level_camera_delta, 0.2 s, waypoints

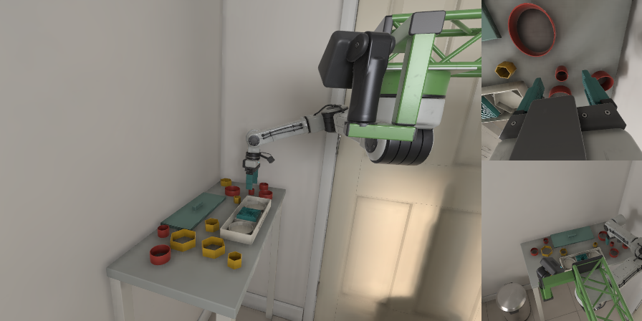R 66 382 1046, 0 100 0, 32 0 95, 77. Camera 434, 1 25 97, 100 -4 0

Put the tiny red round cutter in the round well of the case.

R500516500499500500463
